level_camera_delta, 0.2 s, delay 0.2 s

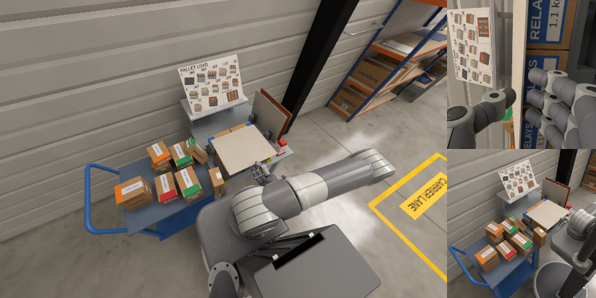R 214 836 440, -43 12 90, 5 99 -11, 13, tips 0 -19 176, 30 17 178, 0 17 178, -30 17 178. Base. Camera 1001, 0 82 57, 100 0 0

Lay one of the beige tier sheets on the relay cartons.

R502485498499497499500t500500500i500500500m500500500r500500500 B500500500
